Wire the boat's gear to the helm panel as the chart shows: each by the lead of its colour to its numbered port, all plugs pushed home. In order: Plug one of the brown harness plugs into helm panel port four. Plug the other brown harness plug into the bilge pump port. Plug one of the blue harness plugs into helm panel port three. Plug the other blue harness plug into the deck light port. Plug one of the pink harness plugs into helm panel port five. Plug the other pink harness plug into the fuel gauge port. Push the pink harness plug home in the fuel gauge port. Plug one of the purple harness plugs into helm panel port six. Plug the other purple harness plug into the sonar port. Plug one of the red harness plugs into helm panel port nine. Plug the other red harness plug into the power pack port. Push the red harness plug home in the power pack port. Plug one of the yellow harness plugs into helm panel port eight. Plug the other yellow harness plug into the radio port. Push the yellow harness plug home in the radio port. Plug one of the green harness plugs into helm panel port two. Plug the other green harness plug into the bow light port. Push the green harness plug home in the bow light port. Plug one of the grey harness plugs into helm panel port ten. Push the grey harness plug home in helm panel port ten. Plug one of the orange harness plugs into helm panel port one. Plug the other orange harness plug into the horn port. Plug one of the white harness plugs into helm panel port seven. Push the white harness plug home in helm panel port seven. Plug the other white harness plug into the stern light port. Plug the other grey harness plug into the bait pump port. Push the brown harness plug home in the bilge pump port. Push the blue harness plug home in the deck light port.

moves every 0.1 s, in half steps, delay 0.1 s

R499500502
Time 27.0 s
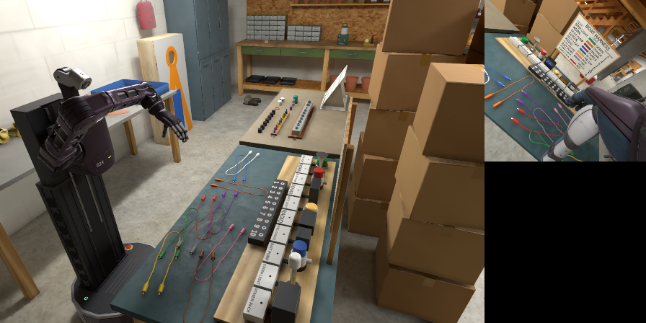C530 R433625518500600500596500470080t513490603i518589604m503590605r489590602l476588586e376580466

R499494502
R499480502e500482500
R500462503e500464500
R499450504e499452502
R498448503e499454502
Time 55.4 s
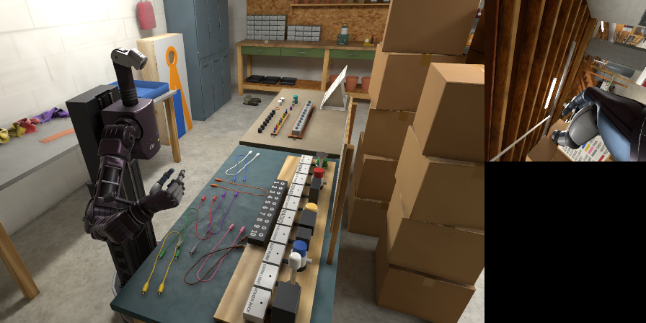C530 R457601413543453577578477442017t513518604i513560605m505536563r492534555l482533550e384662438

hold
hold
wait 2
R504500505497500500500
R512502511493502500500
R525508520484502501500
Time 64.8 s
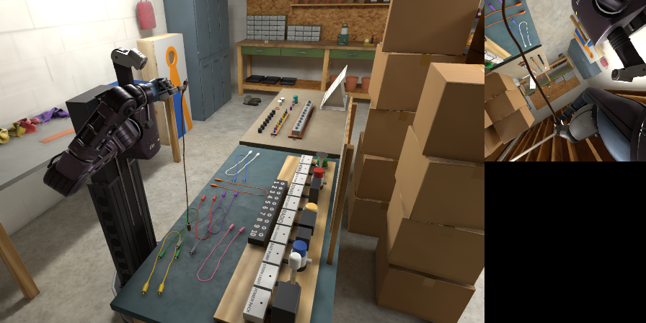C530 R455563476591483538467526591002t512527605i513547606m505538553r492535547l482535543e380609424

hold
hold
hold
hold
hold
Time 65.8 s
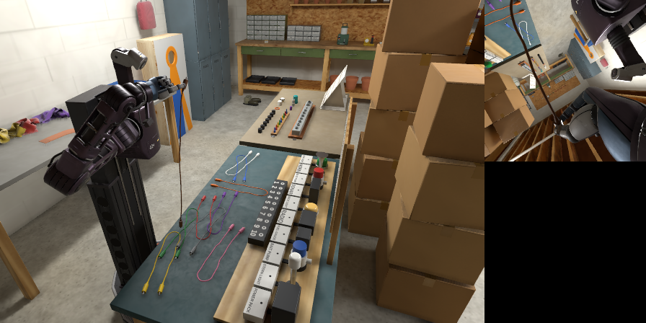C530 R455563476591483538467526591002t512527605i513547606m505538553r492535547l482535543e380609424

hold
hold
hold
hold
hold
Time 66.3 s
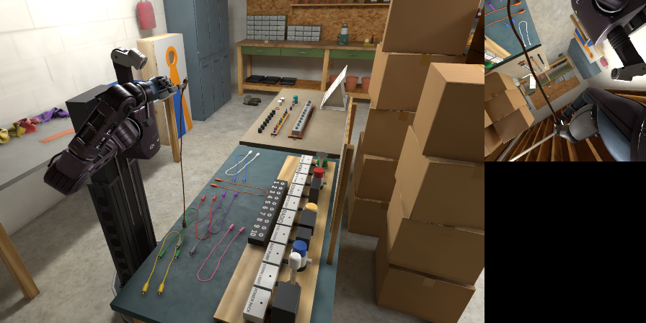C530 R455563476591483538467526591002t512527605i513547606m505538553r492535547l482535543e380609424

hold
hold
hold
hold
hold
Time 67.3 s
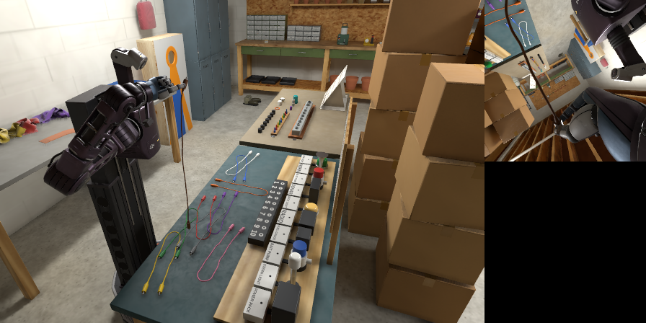C530 R455563476591483538467526591002t512527605i513547606m505538553r492535547l482535543e380609424

hold
hold
hold
hold
hold
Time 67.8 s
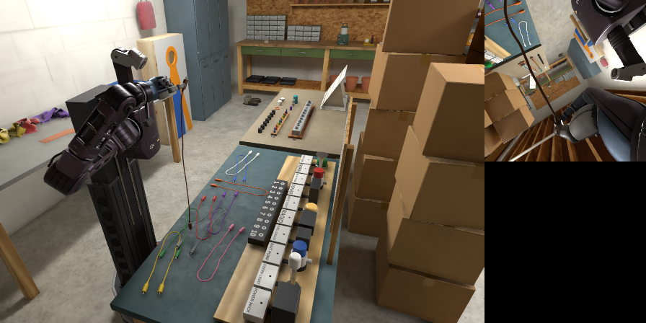C530 R455563476591483538467526591002t512527605i513547606m505538553r492535547l482535543e380609424

hold
hold
hold
hold
hold
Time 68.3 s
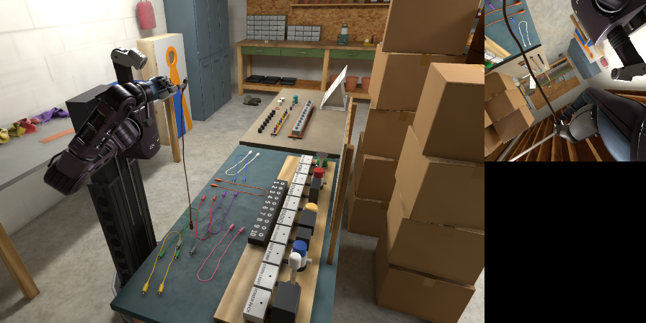C530 R455563476591483538467526591002t512527605i513547606m505538553r492535547l482535543e380609424

hold
hold
hold
hold
hold
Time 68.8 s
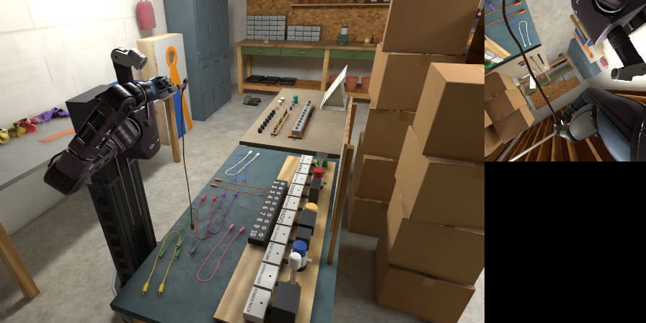C530 R455563476591483538467526591002t512527605i513547606m505538553r492535547l482535543e380609424

hold
hold
hold
hold
hold
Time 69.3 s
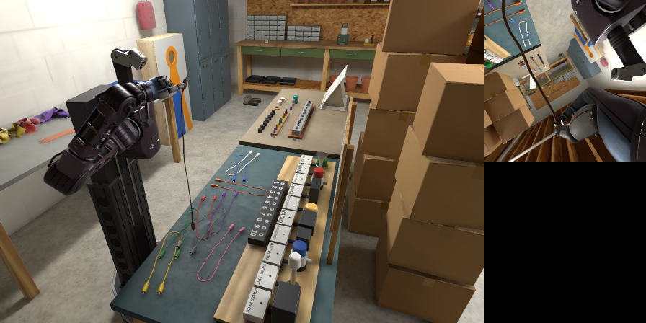C530 R455563476591483538467526591002t512527605i513547606m505538553r492535547l482535543e380609424

hold
hold
hold
hold
hold
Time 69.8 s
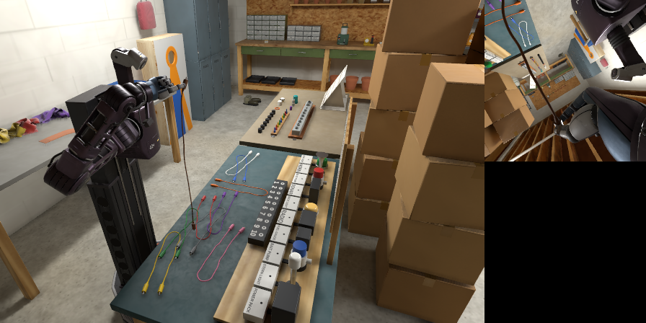C530 R455563476591483538467526591002t512527605i513547606m505538553r492535547l482535543e380609424

hold
hold
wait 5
R502500504
R508504503
R515510503499502502500
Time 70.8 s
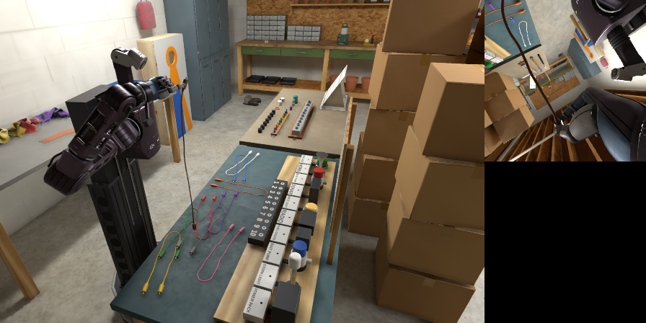C530 R455563476591483538467526591002t512527605i513547606m505538553r492535547l482535543e380609424

R522516503499506502500
R529520504498508503500
R535526503498510503500
R540532502495512504500
R545538502495516504500
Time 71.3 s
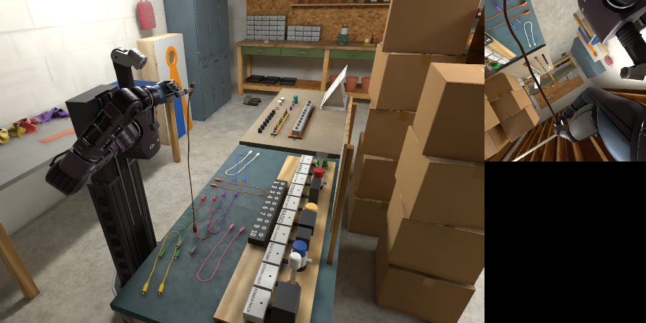C530 R462568476593486533472526592002t512527605i513547606m505538553r492535547l482535543e382609424

R547540504494518505500
R545540502495518507500
R542538503495520507500
R539538503495520507500
R535536503495520507500
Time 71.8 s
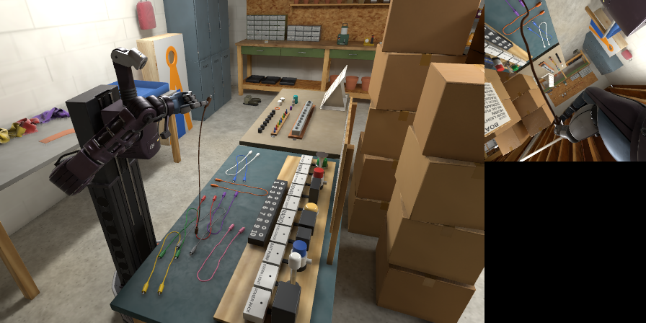C530 R474579475598491518485529594002t512527605i513547606m505538553r492535547l482535543e385609424

R533534502495520507500
R532532503496522509500e518504498
R532532503496522509500
R531532505496524509500
R529530504495524511500
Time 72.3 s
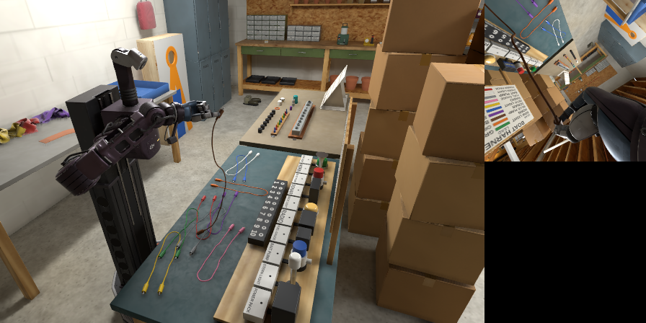C530 R482588474600499500501532595002t512527605i513547606m505538553r492535547l482535543e390609424

R531532505495528514500
R533536506494532515500
R537542507496538519500
R541548507497546525500
R547554509498556533500
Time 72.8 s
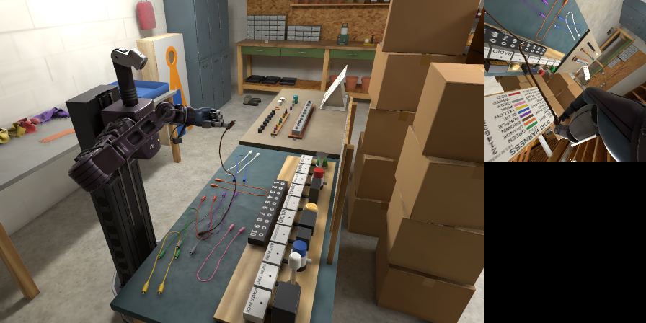C530 R491598474595512472522538590002t512527605i513547606m505538553r492535547l482535543e402605426

R549554510503564541500
R547554514508568547500
R538548515513564551500e596440566
R531542515517558549500e566418569
R525534510522556545500e546412570
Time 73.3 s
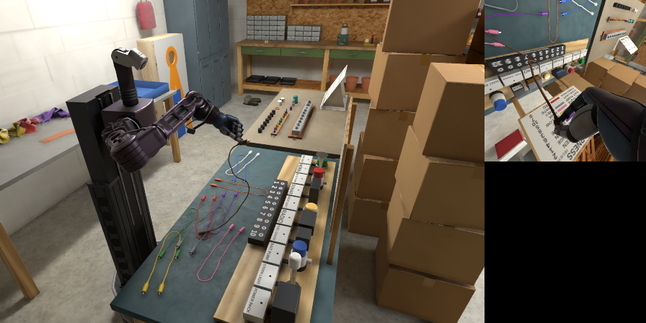C530 R501613475556546432550547573002t512527605i513547606m505538553r492535547l482535543e427592440

R521532508527558544500e543430570
R522532511535558544500e545452569
R522532513541556542500e545476561
R524530515547556538500e542490555
R524530515554558534500e541504546
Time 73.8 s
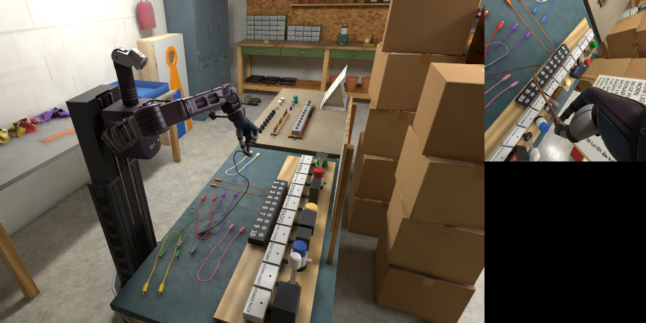C530 R505622477497578437564550558002t512527605i513547606m505538553r492535547l482535543e439581457

R527536517565564529500e540526531
R533544523577572523500e537560504
R533544523573570515500e527582480
R526536519557556509500e513588468
R517526514540542502500e503582465
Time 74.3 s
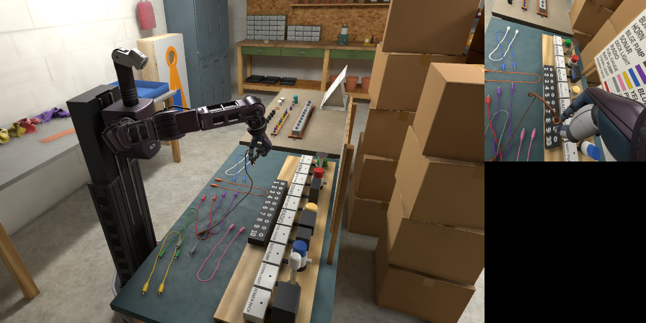C530 R513634485459591509585534539002t512527605i513547606m505538553r492535547l482535543e447595458

R513520516531532498500e499578470
R511520515525528496500e496578475
R517524514526534494500e490582476
R523536519533546492500
R530546526538558488500
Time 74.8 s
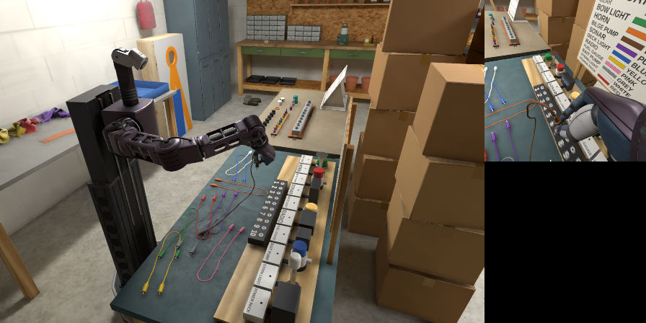C530 R517639489468586540594525522002t512527605i513547606m505538553r492535547l482535543e445615451

R533550533536562484500e469598475
R531548536530558482500e477596488
R527544534522552483500e480580498
R523538533516546484500e486558502
R518536533512540486500e491550509
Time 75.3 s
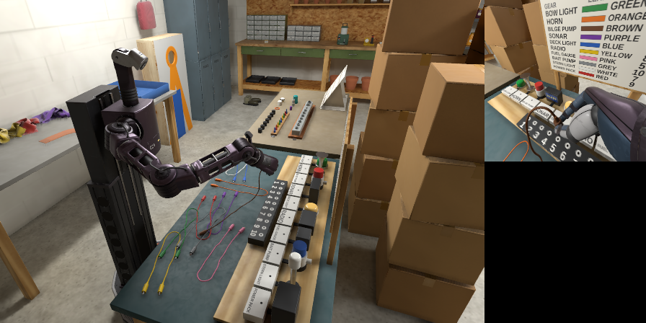C530 R527651497507574567597511478002t512527605i513547606m505538553r492535547l482535543e439635448

R517532532511534488500e497544515
R515528530507530490500e500536517
R513526526506530492500
R511526525505528493500
R510522524503526492500
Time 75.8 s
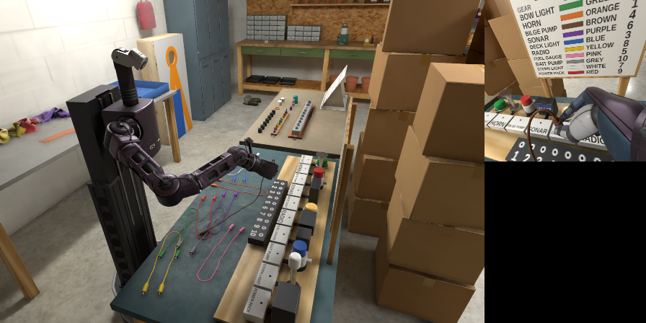C530 R532659504533567567587505451002t512527605i513547606m505538553r492535547l482535543e440644453

R509522526503524492500e507524525
R508520523502522494500e507518522
R507518522502522494500e508518523
R504518522502520494500e507522525
R504516522501518496500e507518525
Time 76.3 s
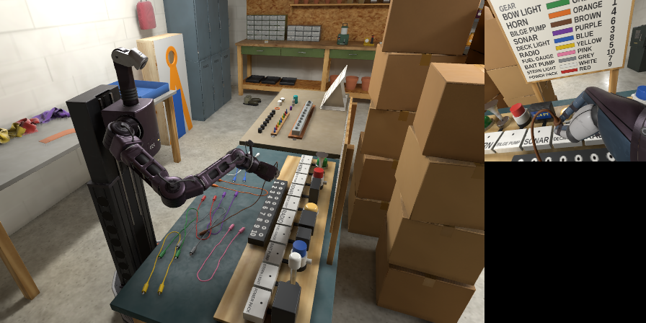C530 R535664509550563560576502435002t512527605i513547606m505538553r492535547l482535543e442650459

R503514520501516496500e510512524
R503512517501516496500e508510520
R501512516500514497500t504519493r499501500e506510519
R500510514500510497500e506508516
R499506512501508498500
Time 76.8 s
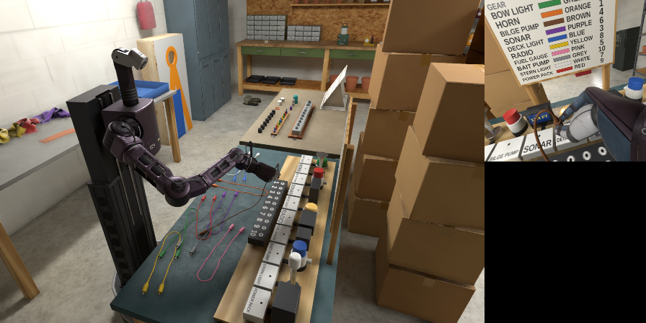C530 R536668513559561553567500425002t512527605i513547606m505538553r491536547l482535543e444653464

R500504507
hold
hold
R498498503
hold
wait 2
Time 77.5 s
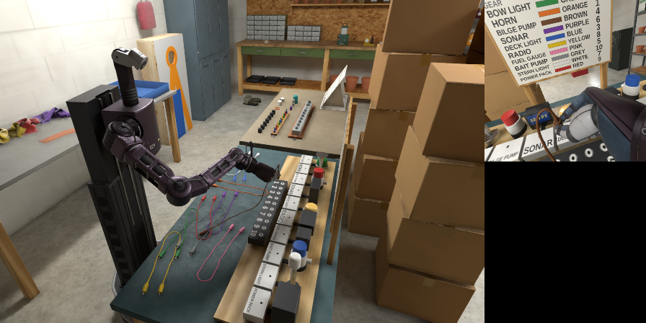C530 R536668514561560552565500424002t512527605i513547606m505538553r491536547l482535543e444653465

hold
R498498503
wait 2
R498498503
hold
R496518502
R496548502498500499500
R498570503
R498574503e486530512
R498564503e489524512
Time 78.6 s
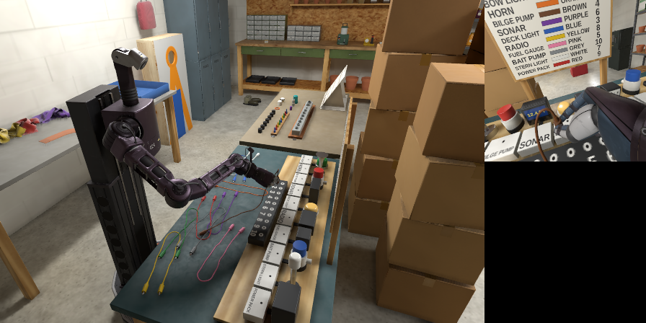C530 R536679514561560551565500424002t512527605i513547606m505538553r491536547l482535543e441659467

R497550500e491518509
R499532502
R499516502
hold
hold
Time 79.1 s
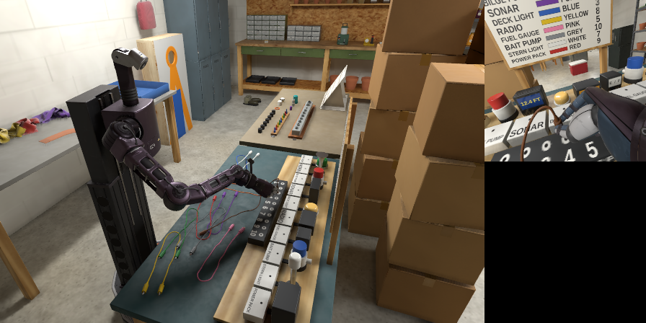C530 R536688514561560551565500424002t513527605i513547606m505538553r491536547l482535543e440662469

R498498503
hold
hold
R498506499
R500514497503500500500
R498516499
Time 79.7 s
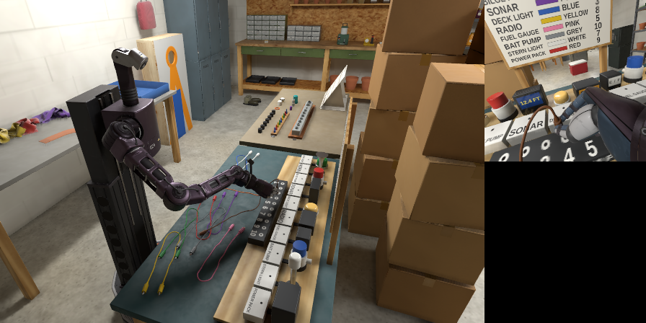C530 R536690513561560552565500424002t513527605i513547606m505538553r491536547l482535543e439662469

R497514500
R497512500
R499510502
R499508504
R498508503
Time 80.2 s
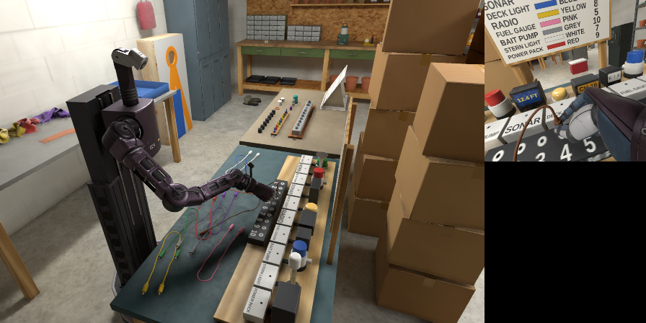C530 R536693513561559552565501424002t513528605i513547606m505538553r491536547l482535543e439664470

R499506502
hold
hold
hold
R498508503t502523491i505477489
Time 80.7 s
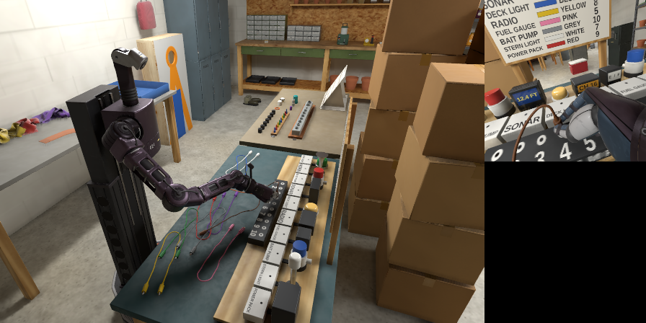C530 R536693513561559552565501424002t513528605i513547606m505538553r491536547l482535543e438664470

R498512503i505476488
R499516504t502524490
R499518504i505476488
R499520504
R499522504
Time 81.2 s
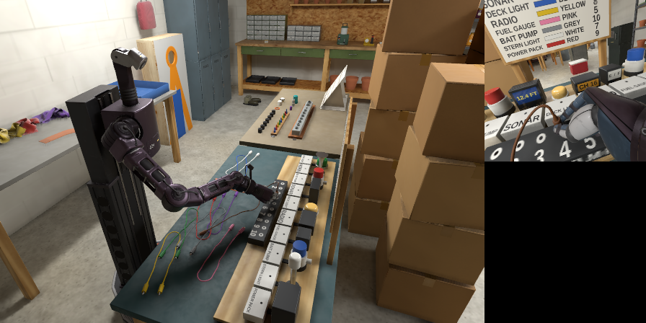C530 R536695513562559552565500424001t514528605i513546606m505538553r491536547l482535543e438665471

R498522506
R498518506
hold
Rt500523491
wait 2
R500506507t499512496i502487495
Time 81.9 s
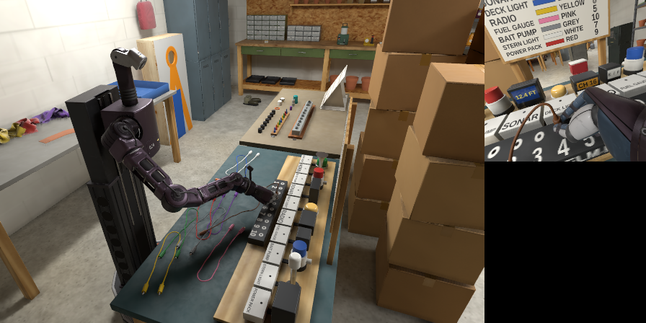C530 R535696513562559552564500423001t515528605i513547606m505538553r491536547l482535543e438666471

R500498507t500501500i500499500
Rt500498500i500502500e504494498
R501500506500500500500t501496500i500503500
Rt500490500i499511499m500500502r500500501l500500501
Rt499489500i499512498m500501503r501497503l501497503
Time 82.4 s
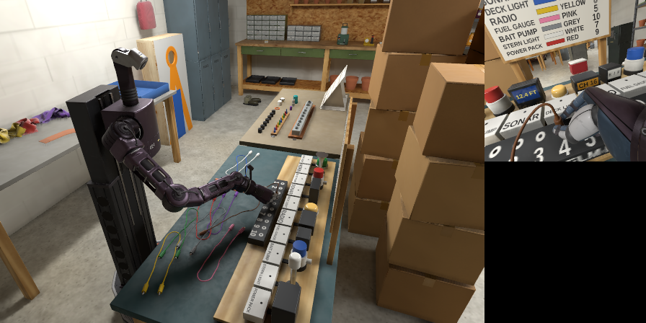C530 R536696514562559552564500424009t515523605i513553606m505538553r491536547l481535543e438665471

Rt499495499m500500504r500499504l500499503
Rt499500500i500502500m500497505r500498504l501499505
R496496499t499501500i500500501m500498506r500500505l500500504
R489486492t499500500i500499500m500500502
R477474481m500500502l500499502
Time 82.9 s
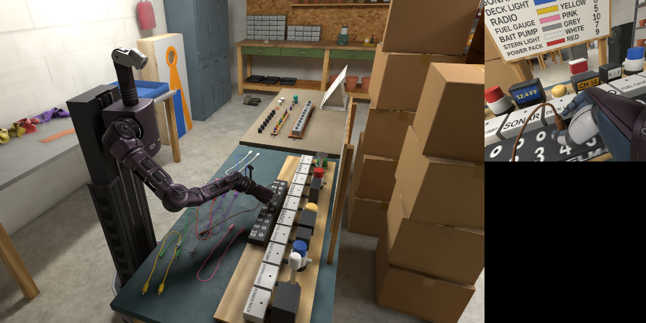C530 R535695513562559552564500423017t513518605i512561606m505536560r492534554l482533549e438665469

R465462473m500500502r500500502l500500501
R459452471m500500502
R463438483e486476454
R468422497e499468463
R470408508l501500500e506466470
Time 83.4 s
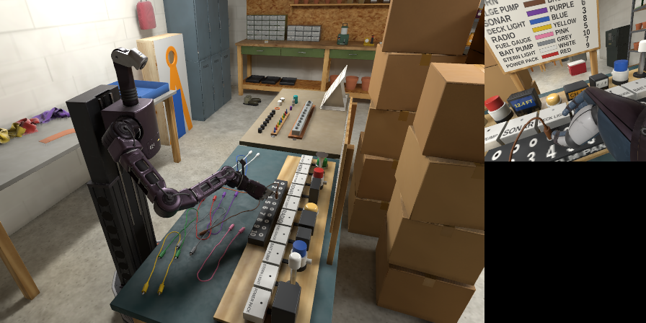C530 R526681508562559552564500423017t513518604i512561605m505536562r492534556l482533550e434660458

R469396510e510462475
R467394508e512460479
R467394508e514458483
R470400508e518456486
R473410507e519452487
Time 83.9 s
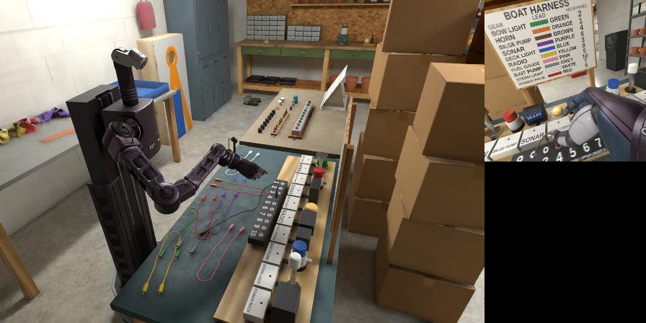C530 R518656509562559552564500423017t513518604i512561605m505536562r492534556l482533550e437650453

R483444507e514462488
R492476504
hold
hold
B500501501
B503508509
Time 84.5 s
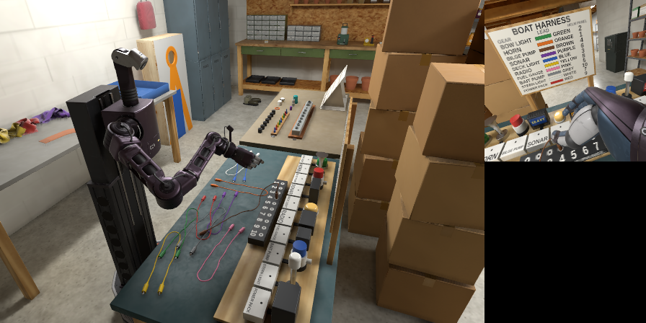C530 R516648510562559552564500424017t513518604i512561605m505536562r492534556l482533550e439645452

B507522522
B511537538
B514549550
B515556557
B515557558
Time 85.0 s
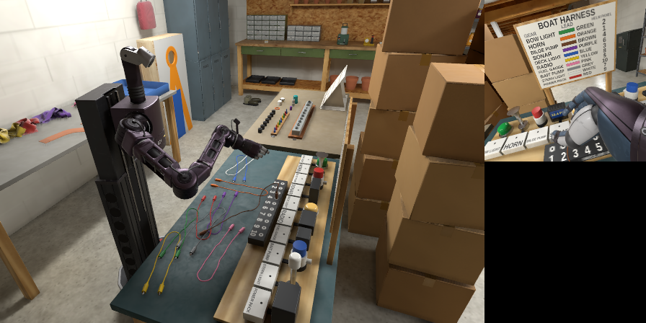C530 R526648541555559559573500431017t513518604i512561605m505536562r492534556l482533550e459645480

B514551552
B512540542
B508525527
hold
hold
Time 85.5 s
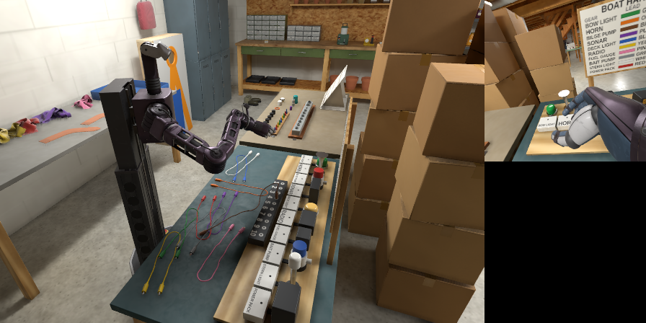C530 R534649584546560566582500443017t513518604i512561605m505536562r492534556l482533550e474645507

hold
hold
hold
hold
hold
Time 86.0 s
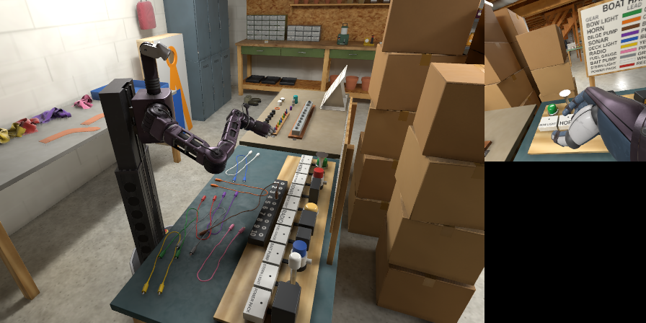C530 R534649582546559566582500443017t513518604i512561605m505536562r492534556l482533550e474645506

hold
hold
R497502500
R498506496500500503500e493510495
R499512487503500507500e487518494
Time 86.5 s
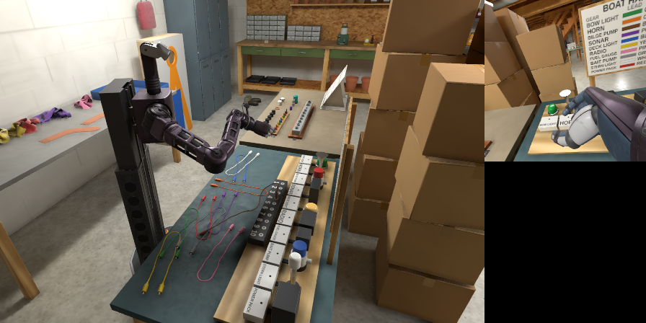C530 R533649582546559566582500443017t513518604i512561605m505536562r492534556l482533550e473646506

R500516476505500511500e481526489
R499522467505498513500e474532484
R499528457507498515500e465538480
R498534447508498516500e457542477
R496538436507500517500e450546474
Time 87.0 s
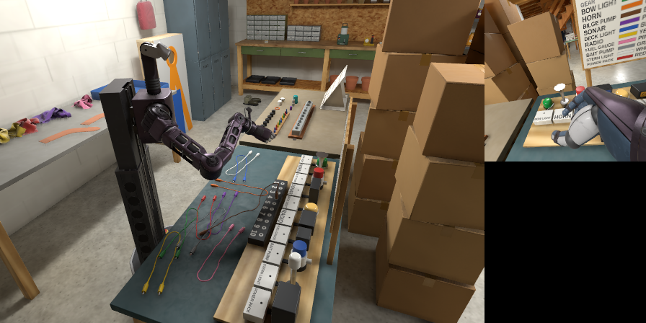C530 R533655573539560570582512444017t513518604i512561605m505536562r492534556l482533550e466655502

R493540424508500516500e442546471
R488542410510500514500e433544467
R484544395508500513500e423542463
R478542386507502510500e418536464
R472538377507504507500e413530463
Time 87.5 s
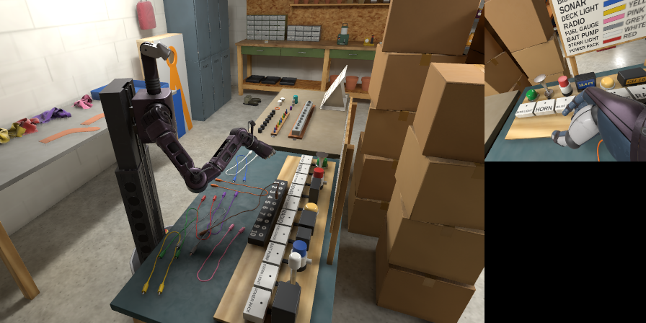C530 R531665551530559574579527446017t513518604i512561605m505536562r492534556l482533550e448665493

R464534368e407522461
R457524364500504500500e407512461
R451514362495506497500e407502461
R444506362492506494500e409492462
R439500365487504494500e411484463
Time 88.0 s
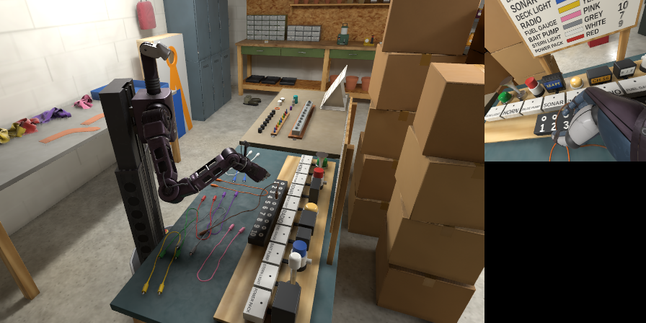C530 R520672516533559574577529443017t513518604i512561605m505536562r492534556l482533550e424668483

R434494372483504496500
R432488378481504496500
R436480390479502495500e430466475
R439474403479500495500e437460475
R448468418479498495500e447460477
